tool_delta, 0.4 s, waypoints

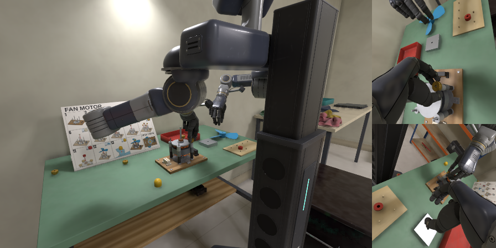R 178 236 923, 0 100 0, -55 0 -84, 40, tips 15 19 124, 24 74 125, 6 74 125, -10 41 66, -21 39 59. L 21 271 761, -9 99 -8, -35 -10 -93, 20, tips 15 -26 125, 24 -61 126, 6 -61 126, -10 -40 66, -21 -39 60. Base. Camera 388, 0 26 97, 100 2 0

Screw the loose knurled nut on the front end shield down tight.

R500500500500500500499t500500500i500500500m500500500r500500499l501500500 L501500501502497531482t502479494i498509496m500509496r500500497l500500498 B500500500
